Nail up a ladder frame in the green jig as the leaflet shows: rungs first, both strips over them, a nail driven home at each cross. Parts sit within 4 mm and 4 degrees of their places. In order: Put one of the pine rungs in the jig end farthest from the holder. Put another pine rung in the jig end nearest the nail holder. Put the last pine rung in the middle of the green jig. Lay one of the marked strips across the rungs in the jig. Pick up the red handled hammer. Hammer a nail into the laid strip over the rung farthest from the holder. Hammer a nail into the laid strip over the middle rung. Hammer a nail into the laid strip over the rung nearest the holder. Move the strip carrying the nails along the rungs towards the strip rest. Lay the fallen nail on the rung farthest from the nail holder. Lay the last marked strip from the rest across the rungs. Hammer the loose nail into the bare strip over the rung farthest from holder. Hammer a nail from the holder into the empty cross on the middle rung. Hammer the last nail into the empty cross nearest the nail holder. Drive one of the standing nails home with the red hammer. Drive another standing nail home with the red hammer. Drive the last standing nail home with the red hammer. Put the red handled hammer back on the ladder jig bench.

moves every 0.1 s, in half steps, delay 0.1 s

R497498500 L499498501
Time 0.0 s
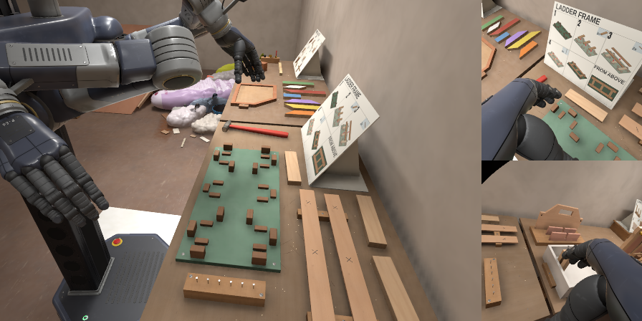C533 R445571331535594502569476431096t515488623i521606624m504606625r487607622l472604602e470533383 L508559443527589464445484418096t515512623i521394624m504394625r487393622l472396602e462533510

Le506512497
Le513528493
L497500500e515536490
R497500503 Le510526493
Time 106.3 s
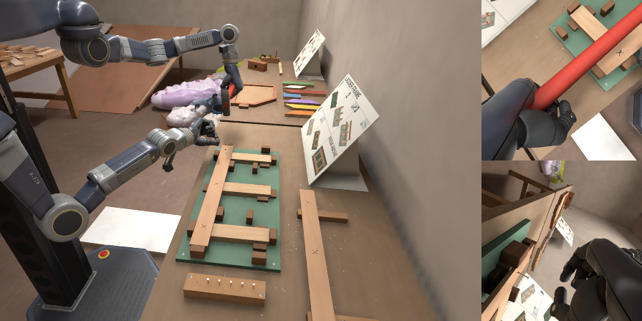C533 R485619462591531526474498596000t517535606i518558608m507543574r490540566l479539560e400618364 L484602512444583496419447525000t535435602i521458564m505459564r491464560l478466557e418564532

R499496397497510506500 L485490403494500506500l499493491e520510488
R500502392500510503500 L483492396493500504500m500498495e524506487
R500502392500510503500 L485492397493502504500e522488491
R499502394500508503500 L486492398493502504500l500493492e529486487
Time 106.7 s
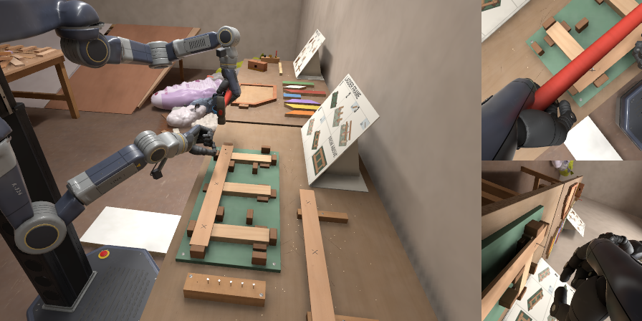C533 R485618441591537518481499598000t518535606i518558608m507543574r490540566l479539560e389622359 L481601491441580496422444526000t535435602i521458564m505459564r490464560l478466557e422566529

R499502394500508503500 L488492408493500504500r500493493e532498481
R500502392500510503500 L488492428493500504500m500499495
R500502392499510504500 L492494451i500499496
R502502394499508504500 L497496475r499493493
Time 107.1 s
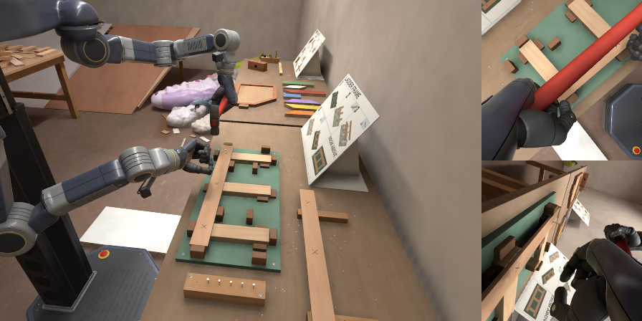C533 R484618417591539512488499599000t518535606i518558608m507543574r490540566l479539560e376622359 L478600472437578495424441528000t535435602i521458564m505459564r491464560l479466557e429564526

R502502394500508503500 Lm501498496l499493492
R500504392500510503500
R500502392500510503500
R500502392500510503500
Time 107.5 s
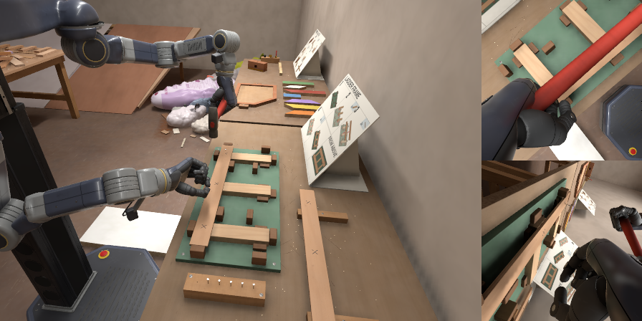C533 R484619393591542506494499600000t518535606i518558608m507543574r490540566l479539560e370622362 L478600469437577495425441528000t535435602i521458564m506460563r490463560l478466557e430564525

R500502392500510503500
R500504392499508504500 Lm500498497
R500504392499508504500
R500502392500510503500
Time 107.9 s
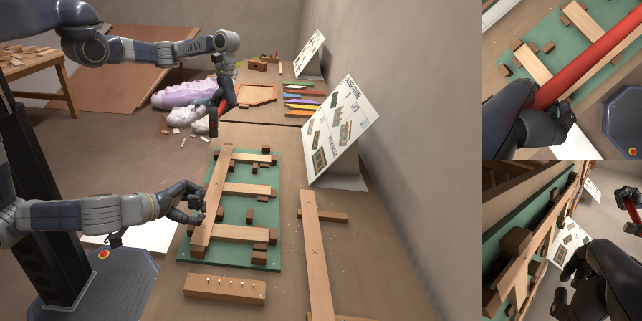C533 R484620369590544500501499600000t518535606i518558608m507543574r490540566l479539560e372622363 L478600469437577495425441528000t535435602i521458564m506460563r490463560l478466557e430564525

R500504395500510503500
R502514405499508504500 Lm500497497
R505528416499506504500
R507542446499506501500 Lm499497497l499493491
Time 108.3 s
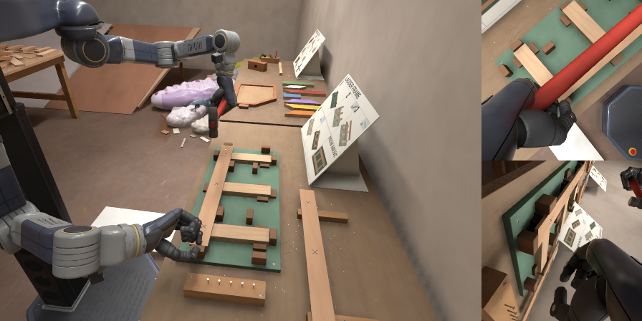C533 R484622347588547494507499600000t518535606i518558608m507543574r490540566l479539560e379622360 L478600469437577495425441528000t535435602i521458564m506460564r490463560l478466557e430564525

R509550476
R508546491 L497496500
R506538497500500500500
R501522501
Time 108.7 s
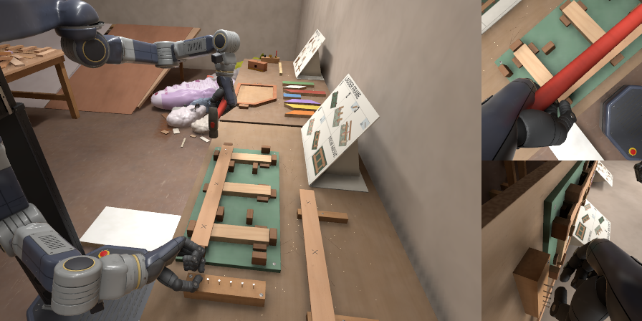C533 R486632339588547491510500600000t518535606i518558608m507543574r490540566l479539560e381622358 L478600469437577495425441528000t535435602i521458564m505460564r490463560l478466557e430564525

hold
Lm500498497
R499498499
Lm501498497
R504500498 Ll498493491
